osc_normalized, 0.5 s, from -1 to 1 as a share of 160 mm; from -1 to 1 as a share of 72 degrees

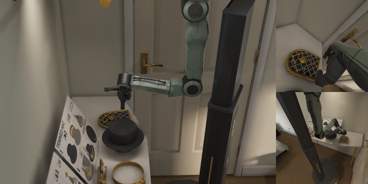R 443 15 142, -1 -1 -100, 43 -90 1, 33, tips 21 20 132, 21 92 133, 8 52 89, -13 48 79. Base. Camera -351 1535 1307, 35 -77 -53, -91 -42 0

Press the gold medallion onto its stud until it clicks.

[-0.044, -0.004, 0.038, 0.000, 0.000, 0.000, 0.43, 0.000, 0.000, 0.000, 0.000, 0.000, 0.000, -0.002, 0.002, 0.006, 0.000, 0.000, 0.000, 0.000, 0.000, 0.000]
